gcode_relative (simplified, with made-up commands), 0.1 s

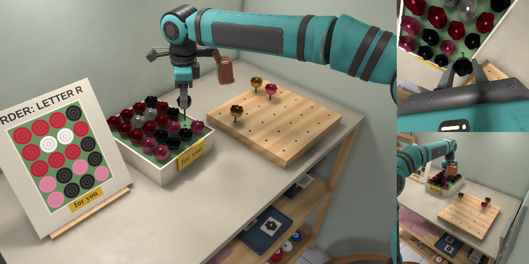R 748 203 956, 0 0 -100, 81 -58 0, 40. Camera 71 706 1515, 60 -50 -63, -63 -77 1

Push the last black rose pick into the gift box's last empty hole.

G91 G1 X-0.2 Y-0.4 Z-11.2 A0.0 B0.0 C0.0 S36.6
